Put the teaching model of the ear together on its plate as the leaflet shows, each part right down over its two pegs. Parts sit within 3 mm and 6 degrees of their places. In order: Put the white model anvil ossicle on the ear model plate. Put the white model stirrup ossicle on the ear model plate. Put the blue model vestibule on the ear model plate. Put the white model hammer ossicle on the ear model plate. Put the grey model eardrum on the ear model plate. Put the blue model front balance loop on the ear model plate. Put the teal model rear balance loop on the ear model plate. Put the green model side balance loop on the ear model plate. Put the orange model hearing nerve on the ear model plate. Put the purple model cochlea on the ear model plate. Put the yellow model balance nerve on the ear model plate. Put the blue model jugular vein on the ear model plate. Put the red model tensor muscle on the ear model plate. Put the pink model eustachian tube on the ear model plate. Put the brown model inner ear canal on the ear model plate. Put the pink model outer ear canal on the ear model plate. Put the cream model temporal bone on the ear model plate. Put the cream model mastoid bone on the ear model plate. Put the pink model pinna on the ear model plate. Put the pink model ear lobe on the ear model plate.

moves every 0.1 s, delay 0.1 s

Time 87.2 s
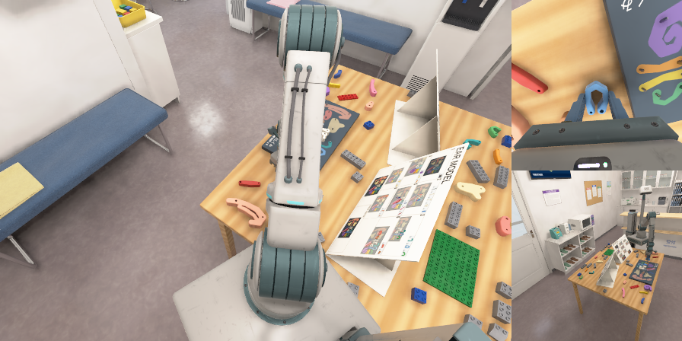C554 R526691387500600500577500564042e523552355 E468554

R506466504500518500500
R509473508500529500500
R513481510500538499500
R515489511500542499500
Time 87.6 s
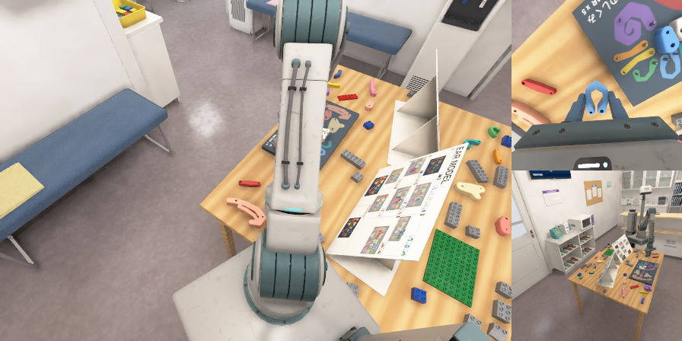C554 R529679389500600500594500535042e521544348 E468554

R516494511500542500500
R517498511500542500500
R517499512500542500500
R516499513501541499500
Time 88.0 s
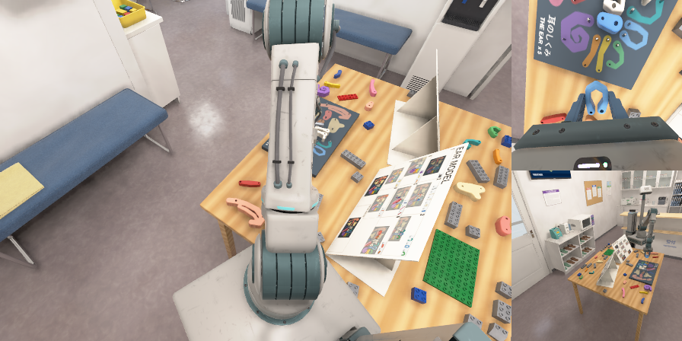C554 R536676394500600499596500472042e517544349 E468554

R517500512501541499500
R517500512500542500500
R517500512500542500500
R517500512501542499500
